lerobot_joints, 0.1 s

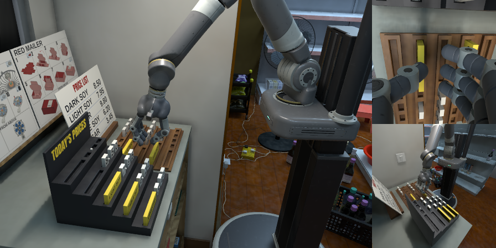R joints -15 30 -2 111 -14 34 17, 600 106 969, 18 -2 -98, 97 -14 18, 16, tips 0 -21 176, 30 19 178, 0 19 178, -30 19 178. Torso joints 822. Base. Camera 478 1088 1541, -1 -89 -46, -100 -1 4
{"j1.pos": -14.6, "j2.pos": 30.0, "j3.pos": -2.1, "j4.pos": 111.4, "j5.pos": -13.9, "j6.pos": 33.7, "j7.pos": 16.9, "grip.pos": 11, "thumb_x.pos": 0.0, "thumb_y.pos": -20.7, "thumb_z.pos": 175.5, "index_x.pos": 30.3, "index_y.pos": 18.7, "index_z.pos": 177.7, "middle_x.pos": 0.0, "middle_y.pos": 19.0, "middle_z.pos": 178.3, "ring_x.pos": -30.3, "ring_y.pos": 19.3, "ring_z.pos": 178.4, "t1.pos": 822.1, "forward.pos": 0.0, "left.pos": 0.0, "turn_left.pos": 0.0}

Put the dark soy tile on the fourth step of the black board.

{"j1.pos": -12.0, "j2.pos": 30.5, "j3.pos": -1.9, "j4.pos": 115.0, "j5.pos": -12.7, "j6.pos": 29.1, "j7.pos": 15.8, "grip.pos": 11, "thumb_x.pos": 0.0, "thumb_y.pos": -20.6, "thumb_z.pos": 175.5, "index_x.pos": 30.3, "index_y.pos": 18.3, "index_z.pos": 177.6, "middle_x.pos": 0.0, "middle_y.pos": 19.1, "middle_z.pos": 178.2, "ring_x.pos": -30.3, "ring_y.pos": 19.2, "ring_z.pos": 178.4, "t1.pos": 822.1, "forward.pos": -0.2, "left.pos": 0.0, "turn_left.pos": 0.0}
